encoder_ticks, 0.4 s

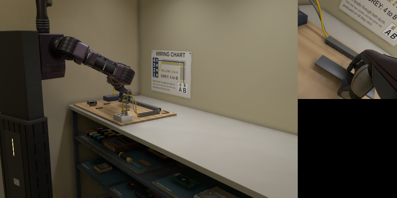R joints 56 36 -80 97 24 -73 95, 551 -110 888, 7 16 -98, 91 -40 0, 12, tips 14 22 91, 14 55 92, 5 37 53, -8 35 48, -18 34 44. Torso joints 737. Base. Camera -911 -1291 1287, 81 55 -20, 56 -83 0
2689,2457,1142,3153,2325,1214,3133,12,14,22,91,14,55,92,5,37,53,-8,35,48,-18,34,44,737,0,0,2048

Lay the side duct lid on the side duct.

2705,2471,1155,3178,2348,1192,3119,0,14,24,90,15,50,90,5,37,55,-8,36,49,-18,34,44,737,0,0,2048
